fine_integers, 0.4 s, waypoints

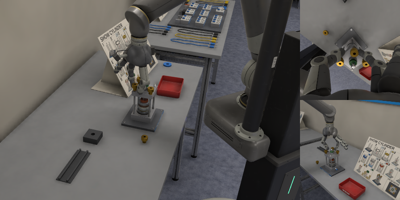R 376 321 174, 1 0 -100, 100 -2 1, 37, tips 0 -27 176, 30 125 157, 0 33 179, -30 125 157. Base. Camera -654 909 824, 72 -46 -51, -50 -86 6
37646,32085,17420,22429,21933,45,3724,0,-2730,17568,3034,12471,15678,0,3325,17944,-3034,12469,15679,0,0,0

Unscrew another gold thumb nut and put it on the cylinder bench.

35850,34479,17420,22376,22032,57,2595,0,-2796,17617,3034,12417,15783,0,2067,17664,-3034,12412,15787,-14,0,14
